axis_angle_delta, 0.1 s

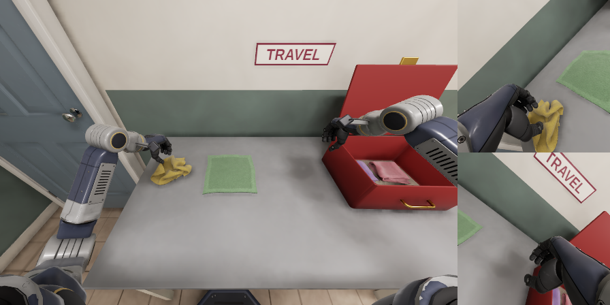R 551 -365 1057, 14 0 -99, 99 1 14, 30, tips 14 25 125, 21 69 125, 4 69 125, -12 70 122, -28 72 109. L 562 258 980, 13 -3 -99, -96 26 -13, 30, tips 15 -25 124, 21 -69 126, 4 -69 125, -12 -70 122, -27 -72 109. Base. Head 0 42. Camera 116 0 1405, 74 0 -67, 0 -100 0

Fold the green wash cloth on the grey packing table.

right position: 1.7 2.9 -1.5; rotation: 0.02 0.35 0.94 1.6; gripper: 3.0; thumb: 0.0 0.0 0.0; index: 0.0 0.0 0.0; middle: 0.0 0.0 0.0; ring: 0.0 0.0 0.0; little: 0.0 0.0 0.0
left position: 1.6 -1.8 -0.7; rotation: 0.02 1.00 0.03 0.5; gripper: 2.9; thumb: 0.0 0.0 0.0; index: 0.0 0.0 0.0; middle: 0.0 0.0 0.0; ring: 0.0 0.0 0.0; little: 0.0 0.0 0.0
base: 0.0 0.0 0.0
